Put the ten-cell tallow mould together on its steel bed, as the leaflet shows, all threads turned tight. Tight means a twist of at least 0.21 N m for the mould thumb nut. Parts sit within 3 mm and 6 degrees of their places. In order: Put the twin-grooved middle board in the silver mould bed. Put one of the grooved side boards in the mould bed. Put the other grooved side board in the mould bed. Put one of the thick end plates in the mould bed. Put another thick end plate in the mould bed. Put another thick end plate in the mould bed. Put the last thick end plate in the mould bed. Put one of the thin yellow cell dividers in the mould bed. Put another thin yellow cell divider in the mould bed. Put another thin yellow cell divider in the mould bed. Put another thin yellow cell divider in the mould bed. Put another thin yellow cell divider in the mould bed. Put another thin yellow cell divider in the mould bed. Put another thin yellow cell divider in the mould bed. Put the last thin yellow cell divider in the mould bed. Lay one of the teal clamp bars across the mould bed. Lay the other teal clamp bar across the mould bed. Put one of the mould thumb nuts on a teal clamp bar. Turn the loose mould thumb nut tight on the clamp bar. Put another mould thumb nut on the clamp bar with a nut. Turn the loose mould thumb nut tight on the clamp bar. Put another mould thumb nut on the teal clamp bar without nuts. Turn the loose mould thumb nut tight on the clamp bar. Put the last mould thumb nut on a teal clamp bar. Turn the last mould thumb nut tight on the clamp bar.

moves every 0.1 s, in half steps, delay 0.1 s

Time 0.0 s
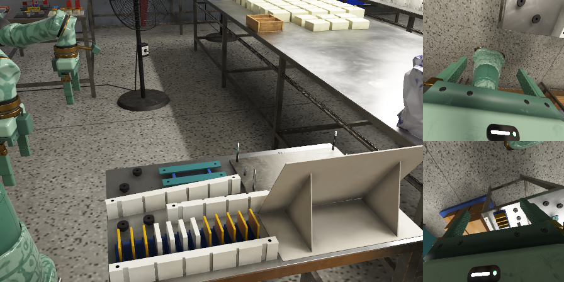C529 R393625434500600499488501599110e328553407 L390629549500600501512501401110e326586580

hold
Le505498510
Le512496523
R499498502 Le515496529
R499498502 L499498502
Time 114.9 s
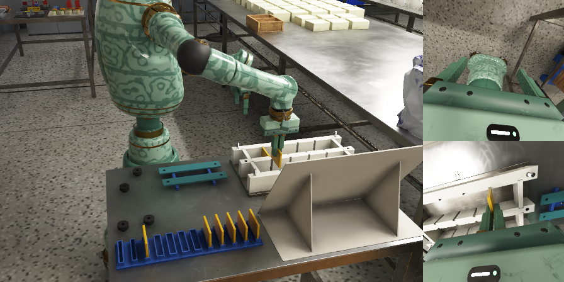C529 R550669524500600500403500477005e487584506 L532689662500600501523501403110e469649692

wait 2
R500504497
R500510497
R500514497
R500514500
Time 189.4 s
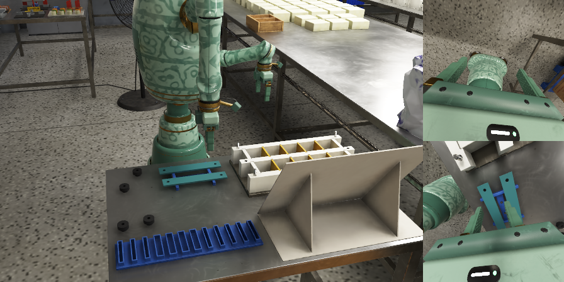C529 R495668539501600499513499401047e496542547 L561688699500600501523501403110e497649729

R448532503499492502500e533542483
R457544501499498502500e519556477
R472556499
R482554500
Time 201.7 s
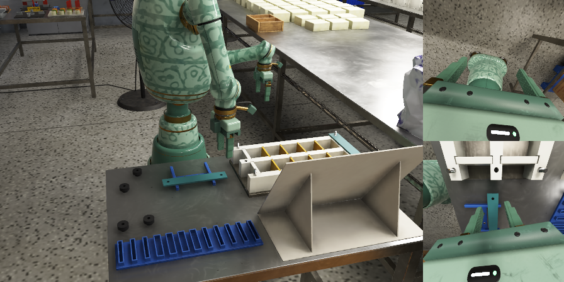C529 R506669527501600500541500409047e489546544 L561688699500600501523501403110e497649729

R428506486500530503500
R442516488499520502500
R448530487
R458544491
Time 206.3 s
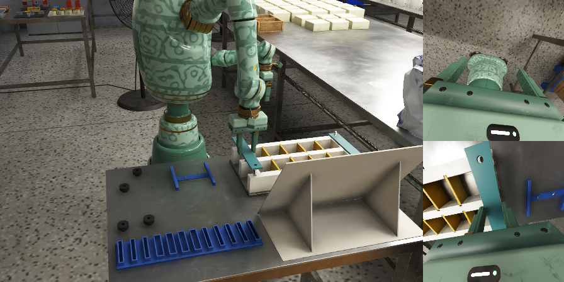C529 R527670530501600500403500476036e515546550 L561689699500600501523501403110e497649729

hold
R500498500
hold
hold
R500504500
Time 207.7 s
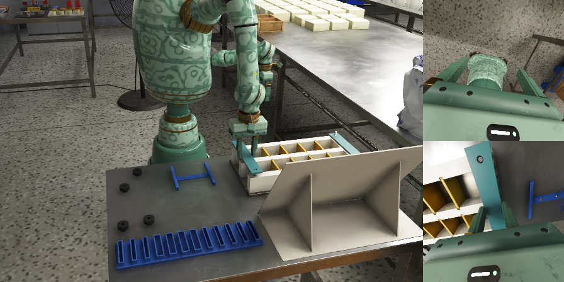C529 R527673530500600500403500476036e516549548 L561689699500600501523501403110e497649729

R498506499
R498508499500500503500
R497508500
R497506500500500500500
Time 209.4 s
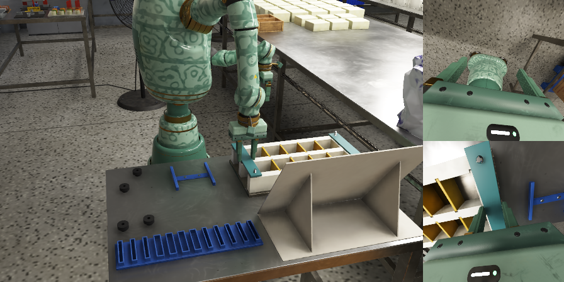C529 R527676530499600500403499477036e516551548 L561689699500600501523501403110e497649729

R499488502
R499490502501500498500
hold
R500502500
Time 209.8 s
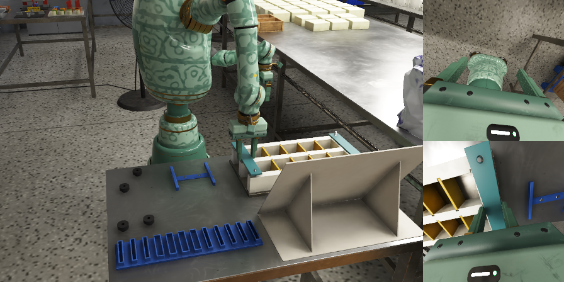C529 R526674530500600500403500477036e516550548 L561689699500600501523501403110e497649729

R500506500
R500506500
R500504500
hold
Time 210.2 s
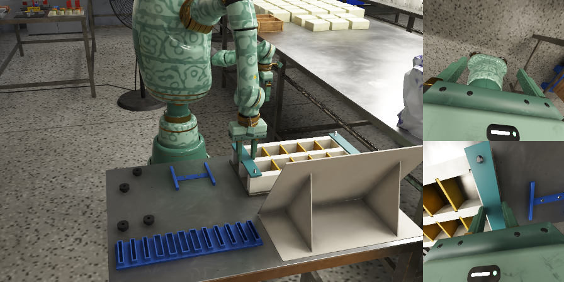C529 R527676530500600501403500476036e516551547 L561689699500600501523501403110e497649729

R500498500
hold
hold
hold
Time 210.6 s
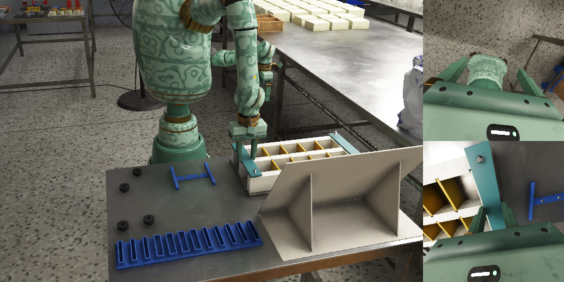C529 R527676530500600501403500476036e516551548 L561689699500600501523501403110e497649729

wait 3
R499500502
R499504502
R499508502500500497500
R499498502500500500500
hold
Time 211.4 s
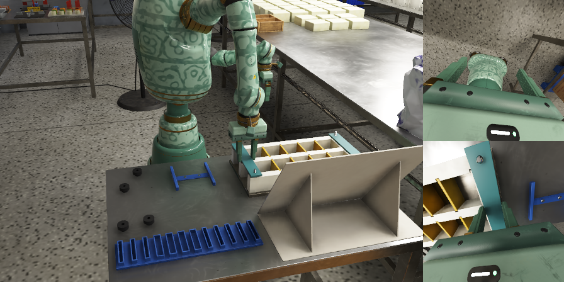C529 R527676530501600501403501476036e515552547 L561688699500600501523501403110e497649729

hold
hold
hold
hold
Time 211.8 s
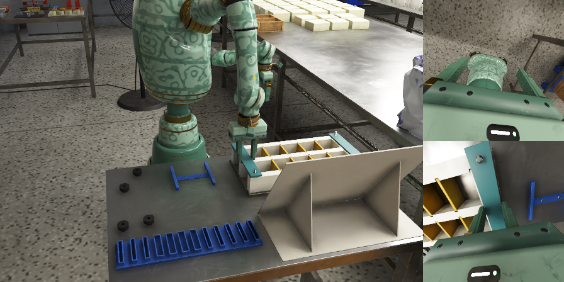C529 R527676530500600501403500476036e516552547 L561689699500600501523501403110e497649729

R500498500498500499500
hold
R497500500
R497502500
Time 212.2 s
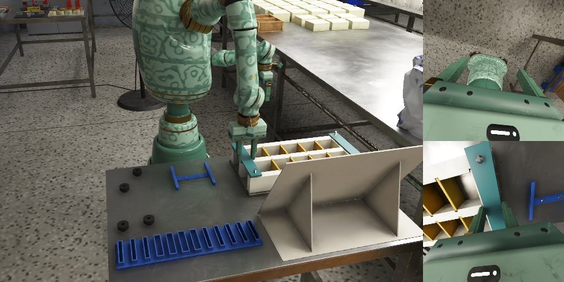C529 R527676530500600500403501476036e516552547 L561688699500600501523501403110e497649729

hold
R500502500
hold
hold
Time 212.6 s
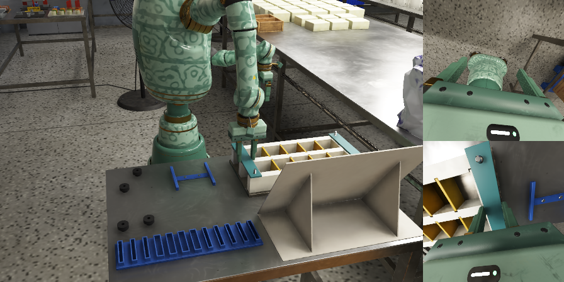C529 R526676530500600501403501477036e516552547 L561689699500600501523501403110e497649729

R498500499
hold
R498502499
R500502500
R498502499
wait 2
R497502500
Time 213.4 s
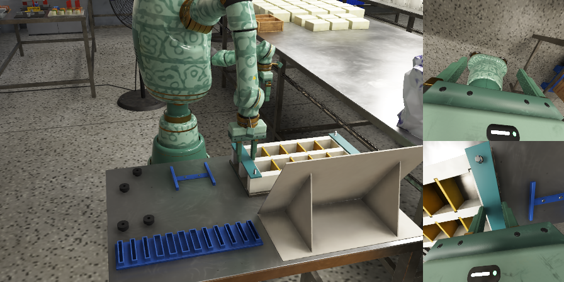C529 R526676530500600501403501477036e516552547 L561689699500600501523501403110e497649729

R499504502
R500502503
R502502501
hold
R501502498
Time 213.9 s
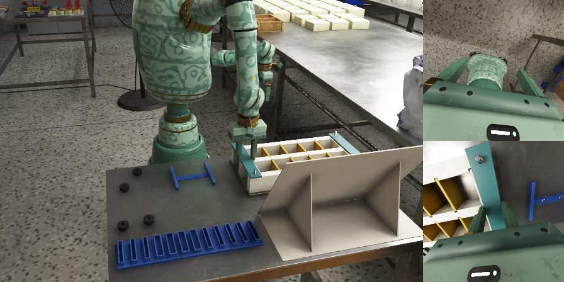C529 R527676530500600500403500476036e516552547 L561689699500600501523501403110e497649729

R503502497
hold
R498502499
hold
R498502499
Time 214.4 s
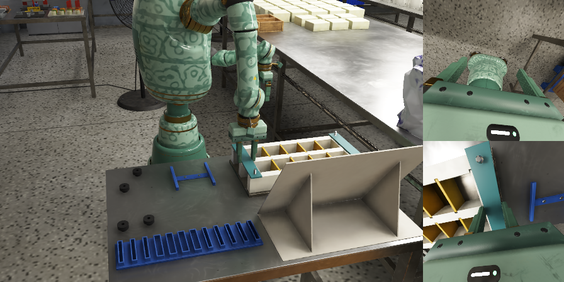C529 R527677530501600499403500477036e516553547 L561689699500600501523501403110e497649729

R499502502
R499502502
R500502500500500500500
R500504500
R500504500498500499500
hold
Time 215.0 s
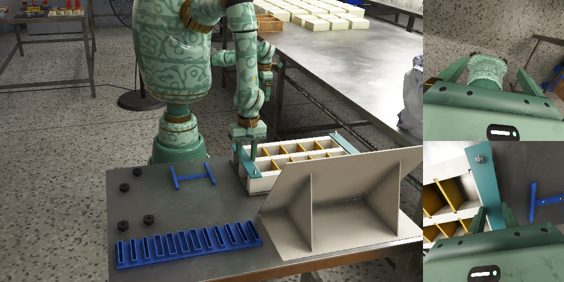C529 R527677530501600499403501476036e516553547 L561688699500600501523501403110e497649729

hold
R498504499500500500500
hold
R499502502
hold
R500504500
R502504501
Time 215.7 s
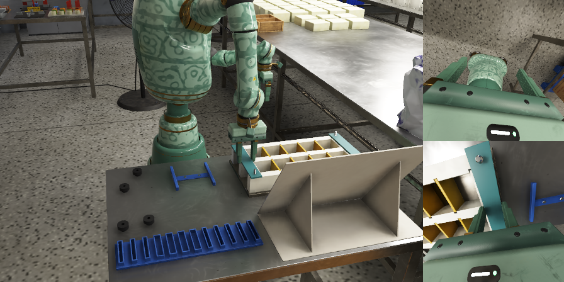C529 R527677530501600499403501476036e516553547 L561689699500600501523501403110e497649729

R502502501
R501502498
R500502497
hold
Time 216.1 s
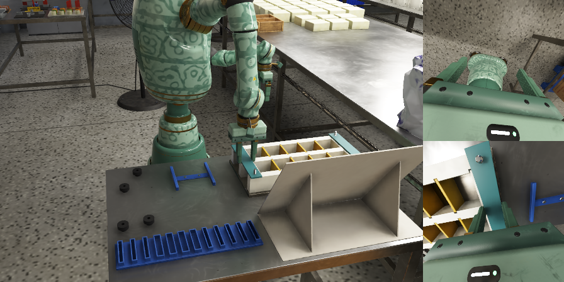C529 R527677530501600499403501476036e516553547 L561688699500600501523501403110e497649729

R500504497
R497504497
R497502497
hold
R496504499
R496502502
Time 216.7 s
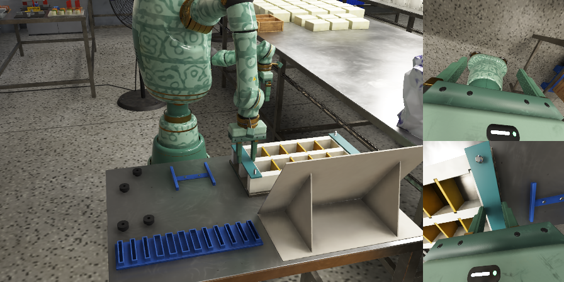C529 R527677530501600499403501476036e516553547 L561689699500600501523501403110e497649729

hold
R496504502
R497504503
R499504504
R500502506
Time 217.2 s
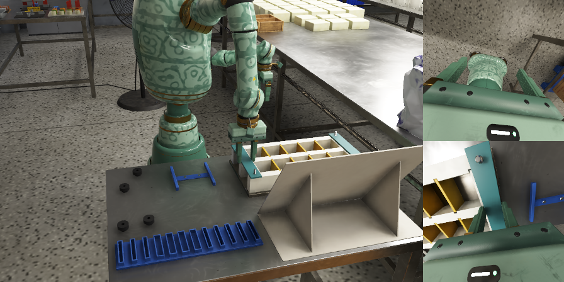C529 R527677530501600499403501477036e516553547 L561688699500600501523501403110e497649729

hold
R503504503
R504502501
R506502500
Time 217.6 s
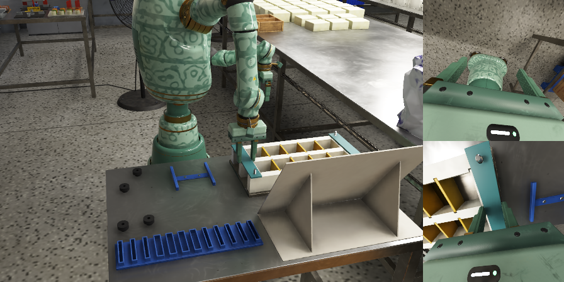C529 R527677530501600499403500476036e517553547 L561688699500600501523501403110e497649729

R503502497
R505502494
R504502493
R504504493
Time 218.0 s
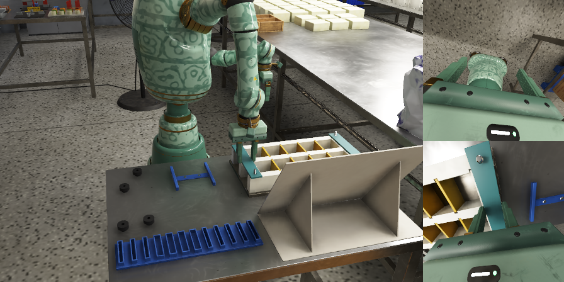C529 R527677530500600499403500477036e517553547 L561688699500600501523501403110e497649729

R502502491
R501502490
R500502487
R499502489
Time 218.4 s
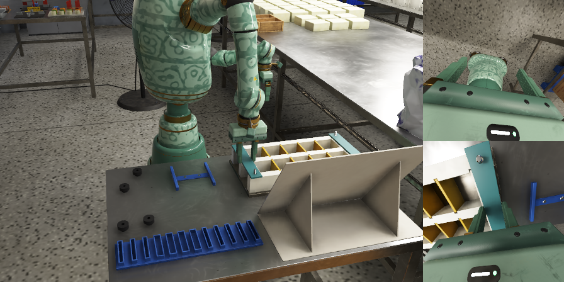C529 R527677530500600500403500477036e516553547 L561689699500600501523501403110e497649729

R499502492
R500504494498500499500
R498502499498502499500
R499502502
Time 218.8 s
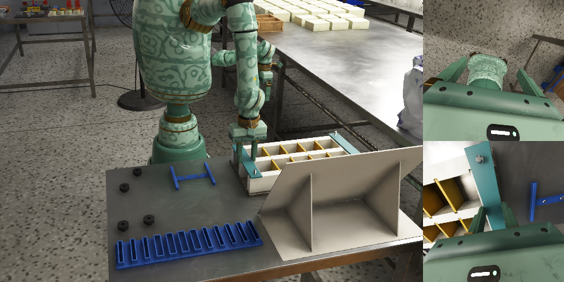C529 R527677530500600500403500477036e516553547 L561689699500600501523501403110e497649729

R497502503
R499504504
R500502503498498499500
hold
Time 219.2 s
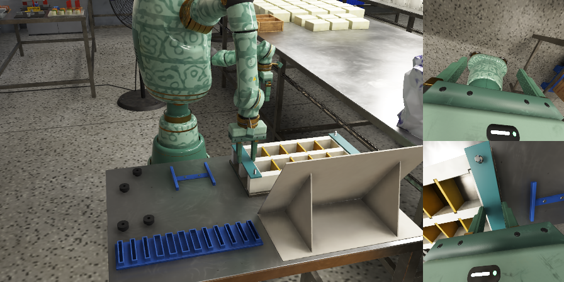C529 R527677530501600500403501477036e516553547 L561688699500600501523501403110e497649729

R499502502500498500500
hold
R497504503
R496502502
R495502503
R495502506
R494504508
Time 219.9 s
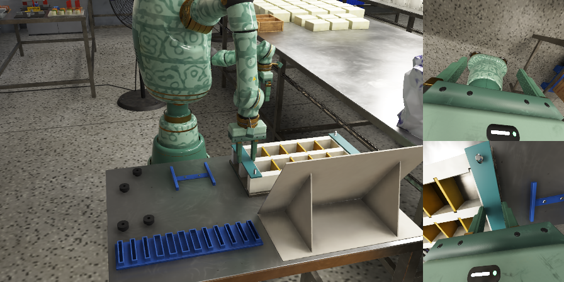C529 R527677530501600499403501476036e516553547 L561689699500600501523501403110e497649729

hold
R494502510
R493502515
R499496502500500500500
hold
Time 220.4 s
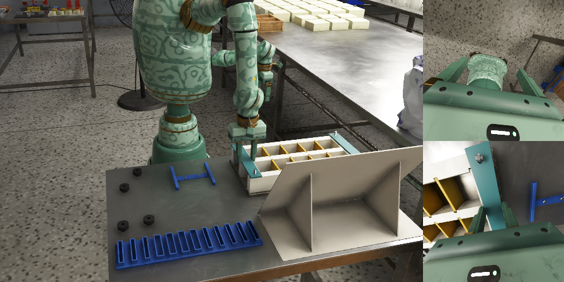C529 R527677530501600498403501476036e516552547 L561689699500600501523501403110e497649729

hold
hold
hold
R499498502500500500511
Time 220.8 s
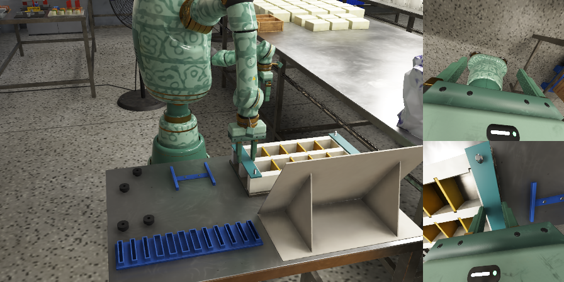C529 R527677530501600498403501476036e516552547 L561688699500600501523501403110e497649729

hold
hold
hold
R500498500
R496478502
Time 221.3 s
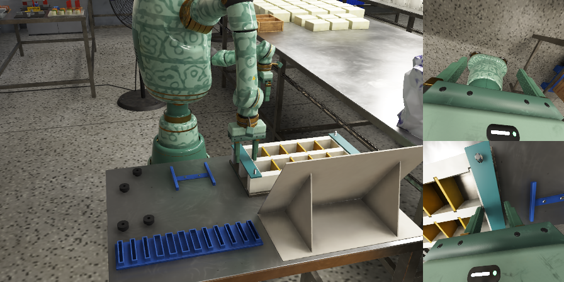C529 R527677530501600498403501476047e516552547 L561688699500600501523501403110e497649729

R488456508500498500496
R468456525500492500500
R443470546500484500500
R420486563502474501500
